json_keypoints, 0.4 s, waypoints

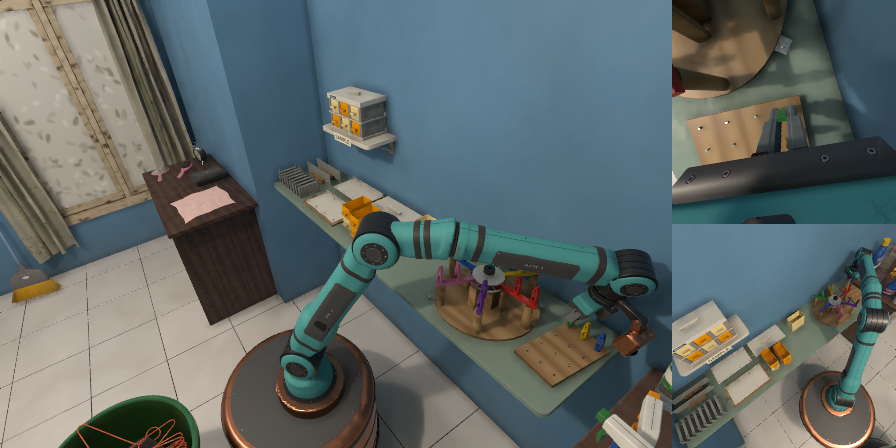R 856 -10 912, -20 28 -94, 82 57 0, 9. Base. Camera 455 -783 1718, -22 81 -55, 98 19 -11
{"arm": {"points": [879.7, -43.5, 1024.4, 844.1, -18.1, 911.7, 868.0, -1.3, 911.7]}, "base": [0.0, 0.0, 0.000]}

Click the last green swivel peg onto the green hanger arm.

{"arm": {"points": [833.8, -51.7, 1094.7, 793.9, -39.7, 981.7, 804.2, -22.3, 981.7]}, "base": [0.1, -0.1, 0.000]}
